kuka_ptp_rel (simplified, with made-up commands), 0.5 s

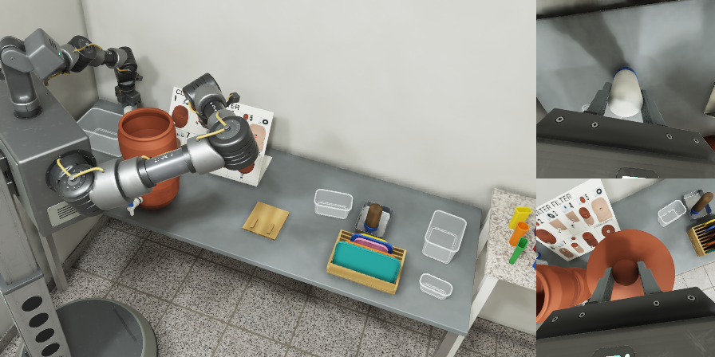R joints 114 33 -98 118 -71 -9 -26, 569 -159 433, 49 19 -85, 36 -93 0, 41. L joints 77 38 -126 38 -52 26 114, 573 558 76, 0 0 -100, 21 -98 0, 49. Torso joints 815. Base. Camera -226 -1240 1523, 49 54 -68, 78 -62 6

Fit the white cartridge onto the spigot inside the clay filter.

R: PTP_REL {A1 -0.09, A2 0.08, A3 -0.03, A4 0.09, A5 0.06, A6 -0.12, A7 -0.02}
R: GRIP(31.6)
L: PTP_REL {A1 13.23, A2 8.08, A3 3.55, A4 17.41, A5 -10.14, A6 -8.32, A7 0.93}
L: GRIP(38.8)
SET_torso({t1 0.9})
